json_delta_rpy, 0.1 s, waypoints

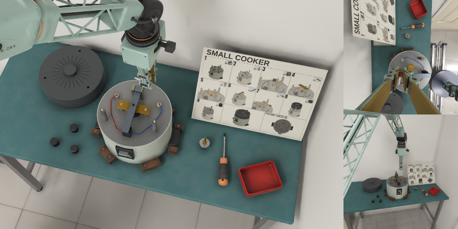R 780 -458 1056, 1 -1 -100, -99 13 -2, 14. Base. Camera 168 -679 2141, 43 10 -90, 24 -97 0

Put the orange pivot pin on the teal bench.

{"arm": {"position": {"x": -25.2, "y": 73.3, "z": 9.8}, "rotation": {"roll": 0.7, "pitch": 0.8, "yaw": -15.1}, "grip": 0.00}}
